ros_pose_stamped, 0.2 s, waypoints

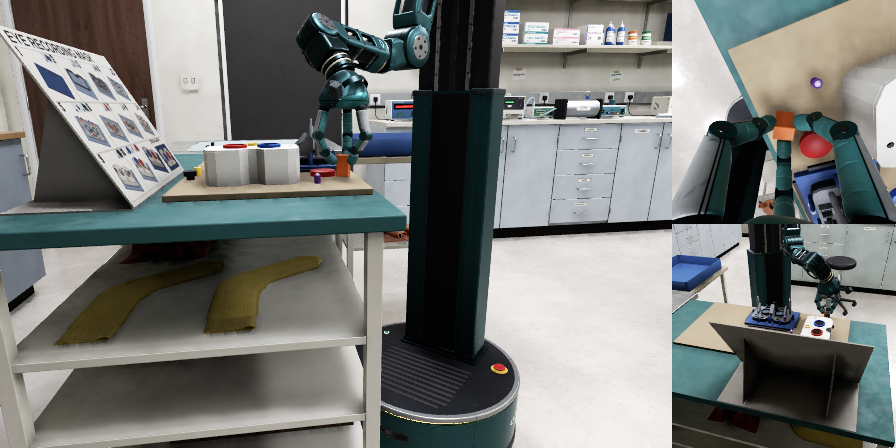R 438 -4 916, 4 1 -100, -7 -100 -1, 23, tips 0 -19 151, 18 11 151, -16 10 151. Base. Camera 1154 508 1014, -78 -58 -26, -59 80 -1
pose: {position: {x: 0.4377, y: -0.0038, z: 0.9156}, orientation: {x: -0.999, y: 0.035, z: -0.020, w: 0.006}}
gripper: {position: 0.0230}
thumb: {thumb_x: 0.0000, thumb_y: -0.0194, thumb_z: 0.1513}
index: {index_x: 0.0182, index_y: 0.0105, index_z: 0.1513}
middle: {middle_x: -0.0165, middle_y: 0.0095, middle_z: 0.1513}
base: {forward: 0.0000, left: 0.0000, turn_left: 0.000}

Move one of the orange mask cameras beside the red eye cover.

pose: {position: {x: 0.4377, y: -0.0038, z: 0.9075}, orientation: {x: -0.999, y: 0.034, z: -0.020, w: 0.005}}
gripper: {position: 0.0081}
thumb: {thumb_x: 0.0000, thumb_y: -0.0060, thumb_z: 0.1449}
index: {index_x: 0.0013, index_y: -0.0014, index_z: 0.1414}
middle: {middle_x: -0.0014, middle_y: 0.0015, middle_z: 0.1439}
base: {forward: 0.0007, left: 0.0000, turn_left: 0.001}
